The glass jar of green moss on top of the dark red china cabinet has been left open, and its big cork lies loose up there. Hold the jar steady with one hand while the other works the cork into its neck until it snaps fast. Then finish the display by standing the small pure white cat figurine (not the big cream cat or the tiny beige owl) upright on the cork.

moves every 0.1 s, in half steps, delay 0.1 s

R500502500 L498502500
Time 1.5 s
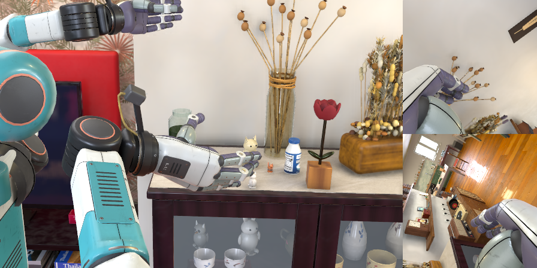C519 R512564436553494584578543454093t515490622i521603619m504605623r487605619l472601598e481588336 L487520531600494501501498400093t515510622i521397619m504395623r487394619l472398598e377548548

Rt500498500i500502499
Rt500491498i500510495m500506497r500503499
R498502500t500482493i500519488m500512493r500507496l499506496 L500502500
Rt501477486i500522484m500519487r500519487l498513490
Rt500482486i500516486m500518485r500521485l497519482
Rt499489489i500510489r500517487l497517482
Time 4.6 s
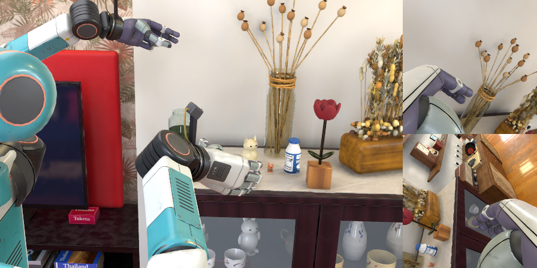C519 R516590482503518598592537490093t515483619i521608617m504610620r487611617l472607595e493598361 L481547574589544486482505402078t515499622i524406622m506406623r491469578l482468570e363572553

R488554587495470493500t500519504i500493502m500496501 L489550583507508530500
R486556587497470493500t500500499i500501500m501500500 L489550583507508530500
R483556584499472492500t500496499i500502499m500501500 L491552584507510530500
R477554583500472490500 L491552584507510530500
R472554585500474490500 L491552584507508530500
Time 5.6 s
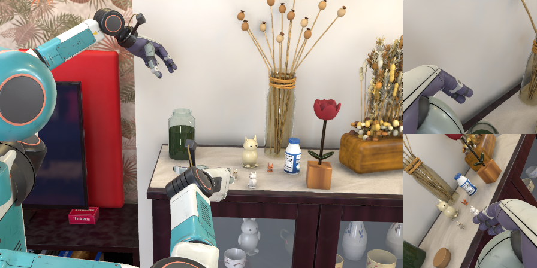C519 R500618529459521589591517538093t515485619i521609616m504611620r487611617l472607595e493612396 L475577619549585481461501408078t515499622i524406622m506406623r491469578l482468570e382574562

R454542574511482482500 L512574538505504519500
R456534562511486483500 L515570521504502511500
R460528550508488487500 L517560509
R470520536506492491500 L514544498
R482514522503496494500 L511526496
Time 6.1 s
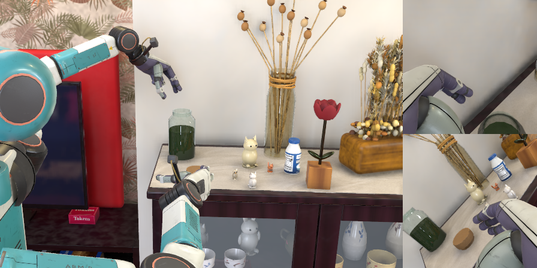C519 R489627545450521584586501551093t515485619i521609616m504611620r487611617l472607595e487620411 L479594625540590482459500409078t515499622i524406622m506406623r491469578l482468570e386576564

R493508509 L505514497
hold
hold
L498500498
hold
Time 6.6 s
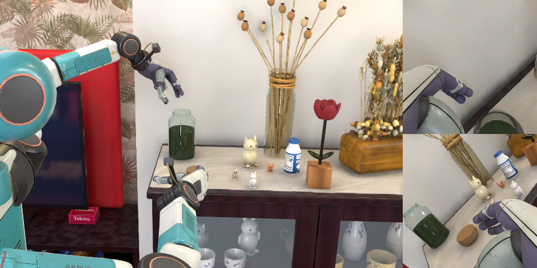C519 R488628546450521584586500551093t515485619i521609616m504611620r487611617l472607595e487621412 L480595625540590482459500409078t515499622i524406622m506406623r491469578l482468570e386576564

hold
hold
L498502498
hold
hold
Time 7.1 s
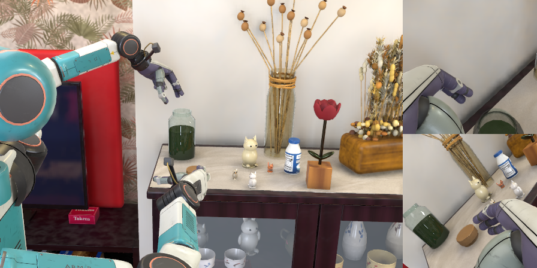C519 R488628546450521584586500551093t515485619i521609616m504611620r487611617l472607595e487621412 L480595624540590482459500409078t515499622i524406622m506406623r491469578l482468570e386576564

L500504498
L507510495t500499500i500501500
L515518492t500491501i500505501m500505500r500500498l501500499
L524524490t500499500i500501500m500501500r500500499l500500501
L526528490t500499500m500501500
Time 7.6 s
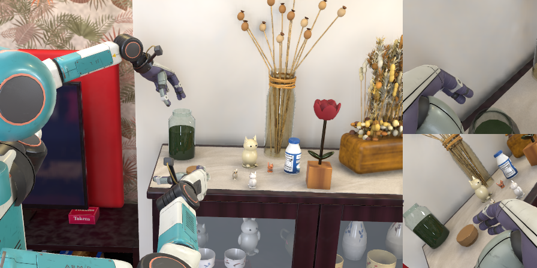C519 R488627546450521584586500551093t515485619i521609616m504611620r487611617l472607595e487621412 L483598623540590482459500409071t515494622i524409623m506409623r491469578l482468570e387577564

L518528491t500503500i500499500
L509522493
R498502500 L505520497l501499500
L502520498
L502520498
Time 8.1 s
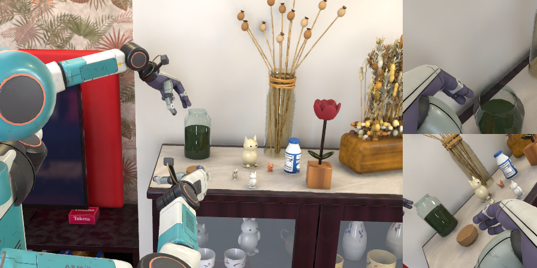C519 R488628546450521584586500551093t515485619i521609616m504611620r487611617l472607595e487621412 L486604622540590482459500409075t515497622i524408622m506408623r491469578l482468570e388577564

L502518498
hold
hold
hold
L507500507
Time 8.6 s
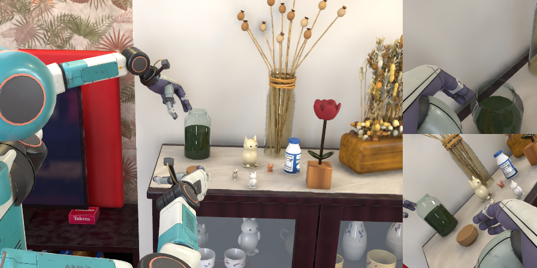C519 R488628546450521584586500551093t515485619i521609616m504611620r487611617l472607595e487621412 L487606622540590482459500409075t515498622i524408622m506408623r491469578l482468570e388578564

L514498516
L522500518
L526502514
L527502506
L527502498
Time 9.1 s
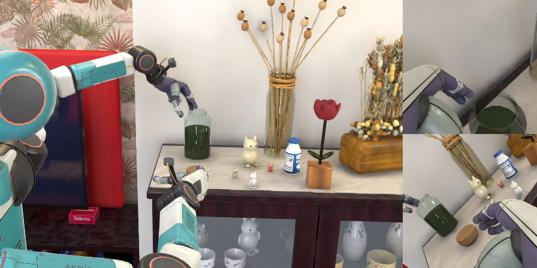C519 R488628546450521584586500551093t515485619i521609616m504611620r487611617l472607595e487621412 L493606626540590482459500409075t515498622i524408622m506408623r491469578l482468570e395581567

L526502492
L524504490
L520504491
L516504490
hold
